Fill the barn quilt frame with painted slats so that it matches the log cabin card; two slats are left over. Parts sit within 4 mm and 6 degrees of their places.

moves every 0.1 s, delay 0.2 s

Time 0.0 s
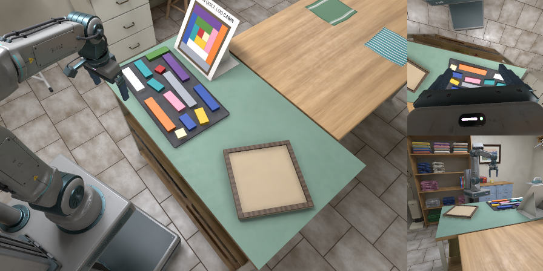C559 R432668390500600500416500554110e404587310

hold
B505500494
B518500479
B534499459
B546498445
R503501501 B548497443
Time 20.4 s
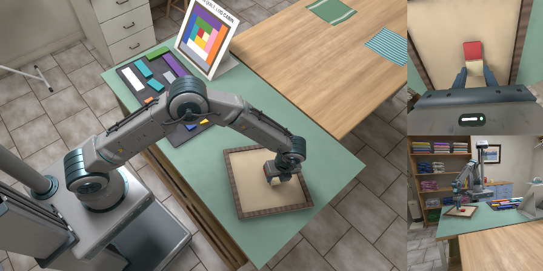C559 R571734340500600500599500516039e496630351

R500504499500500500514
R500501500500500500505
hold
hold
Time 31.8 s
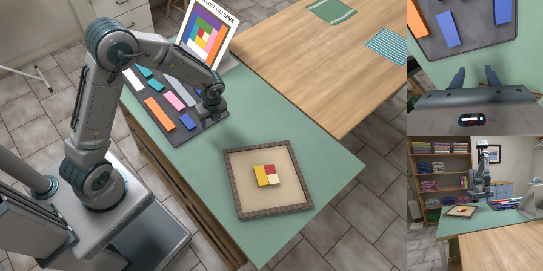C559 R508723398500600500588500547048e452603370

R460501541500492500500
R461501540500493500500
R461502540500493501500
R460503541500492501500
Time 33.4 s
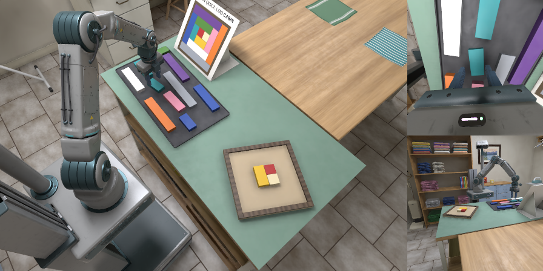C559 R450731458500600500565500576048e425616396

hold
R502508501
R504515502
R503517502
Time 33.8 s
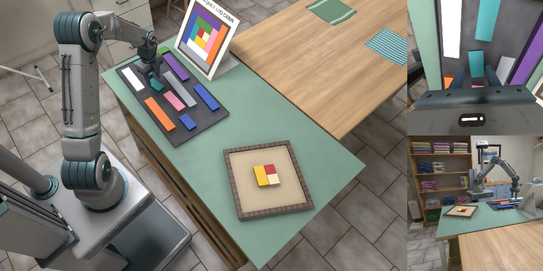C559 R450732458500600500565500576048e425617396

R501514502
R500509500
R500505501
hold
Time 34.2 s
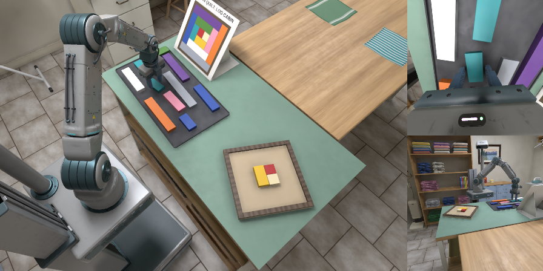C559 R451738459500600500565500576048e426620399

hold
R499500499500500500487
hold
R500500500
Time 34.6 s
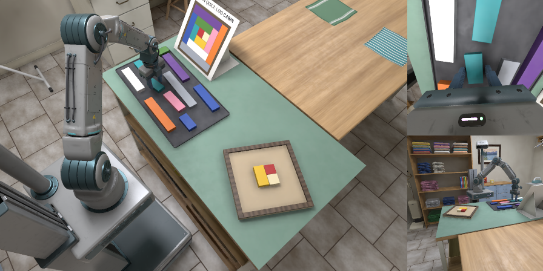C559 R451738459500600500565500576039e426620400

R501499500
hold
hold
R500500500
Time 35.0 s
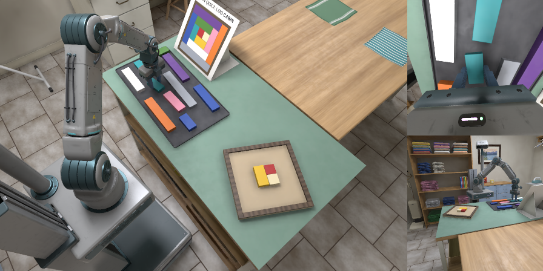C559 R451738459500600500565500576039e426620400

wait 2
R500493500
R500485500
R501477499
R503474497
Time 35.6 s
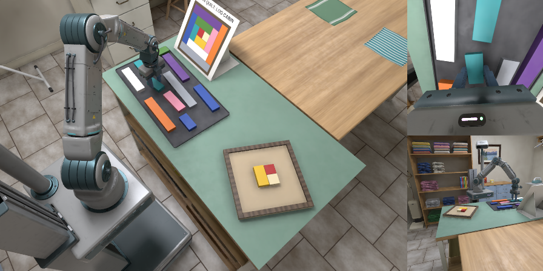C559 R451736459500600500565500576039e426619398

R508479493
R512486489
R510494492
hold
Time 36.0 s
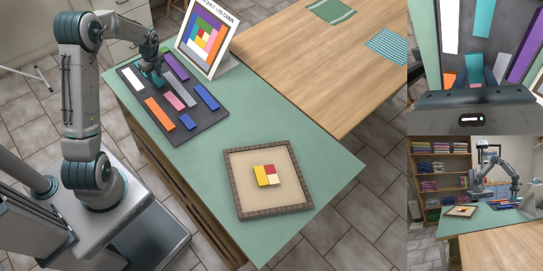C559 R453728457500600500565500576039e426615395

R500500500
hold
R502499498
R511497490500499500500
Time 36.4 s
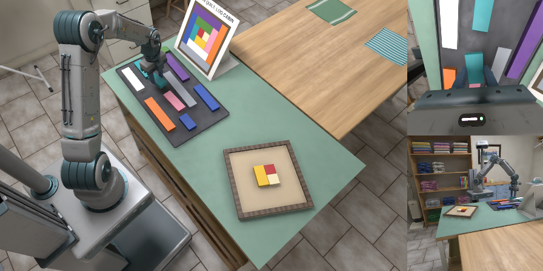C559 R455727456500600500565500576039e427613393

R523495481500498500500
R533494472500495500500
R539494466500492500500
R540493464500490500500
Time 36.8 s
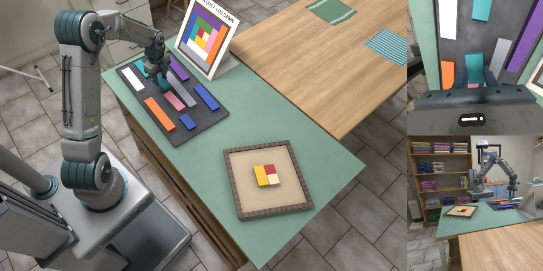C559 R463725449500600500562500578039e431611389

R541493464500489500500
R541493464499489500500
R541494464499489500500
R540494464500489500500
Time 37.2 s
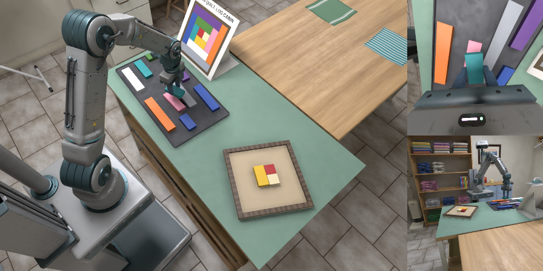C559 R480722434500600500549500587039e440606381

R541494465500489499500
R541495464500489499500
R541495464499490500500
R541495464500490500500
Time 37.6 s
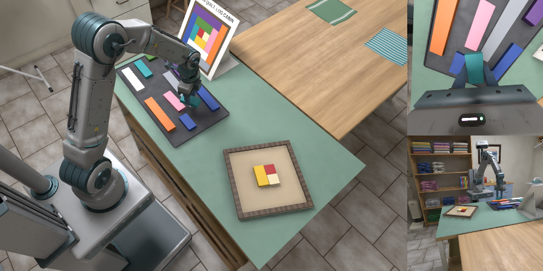C559 R496720419500600500534500594039e448604373

R542496464500490500500
R542496464500489499500
R541497464499489499500
R541497464499489500500
